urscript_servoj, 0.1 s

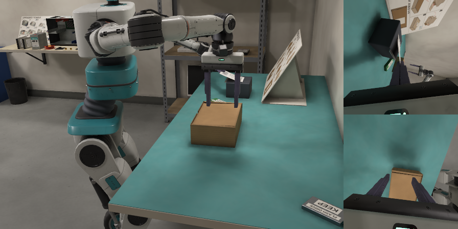R joints 114 62 -112 108 -80 86 -28, 432 -312 961, 0 0 -100, -95 31 0, 80. L joints 62 60 -87 65 -8 68 -4, 530 253 912, 22 -95 -22, 37 -13 92, 0. Torso joints 355. Base. Camera 233 -1423 1379, 2 93 -38, 100 -5 -5
servoj([1.9815, 1.0777, -1.9500, 1.8878, -1.3946, 1.5021, -0.4874]) # right
rq_move(96) # right
servoj([1.0790, 1.0550, -1.5194, 1.1336, -0.1357, 1.1939, -0.0621]) # left
rq_move(254) # left
set_torso([0.355])
set_base([0.000, 0.000, 0.0000])

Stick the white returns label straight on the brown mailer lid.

servoj([1.9814, 1.0762, -1.9498, 1.8856, -1.3942, 1.5023, -0.4884]) # right
servoj([1.1590, 1.1367, -1.5339, 1.3620, -0.1629, 1.0566, 0.0421]) # left
rq_move(255) # left
set_base([0.000, 0.000, 0.0001])
